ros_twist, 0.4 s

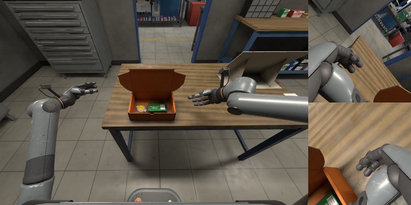R 546 -202 950, 19 84 -50, 53 -52 -67, 68, tips 17 5 124, 27 89 125, 6 89 125, -16 89 121. L 581 309 989, 44 -88 -15, -83 -47 31, 72, tips 16 -3 124, 28 -91 125, 6 -91 125, -17 -91 121. Base. Head 0 49. Camera 128 0 1390, 66 0 -75, 0 -100 0

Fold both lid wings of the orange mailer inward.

right_twist: {linear: {x: 0.020, y: -0.073, z: 0.024}, angular: {x: 0.23, y: -0.29, z: -0.18}}
right_gripper: {position: 0.068}
right_thumb: {thumb_x: 0.000, thumb_y: 0.000, thumb_z: 0.000}
right_index: {index_x: 0.000, index_y: 0.000, index_z: 0.000}
right_middle: {middle_x: 0.000, middle_y: 0.000, middle_z: 0.000}
right_ring: {ring_x: 0.000, ring_y: 0.000, ring_z: 0.000}
left_twist: {linear: {x: 0.000, y: 0.000, z: 0.000}, angular: {x: 0.00, y: 0.00, z: 0.00}}
left_gripper: {position: 0.072}
left_thumb: {thumb_x: 0.000, thumb_y: 0.000, thumb_z: 0.000}
left_index: {index_x: 0.000, index_y: 0.000, index_z: 0.000}
left_middle: {middle_x: 0.000, middle_y: 0.000, middle_z: 0.000}
left_ring: {ring_x: 0.000, ring_y: 0.000, ring_z: 0.000}
cmd_vel: {linear: {x: 0.000, y: 0.000}, angular: {z: 0.000}}
head: {pan: 0.00, tilt: 0.00}
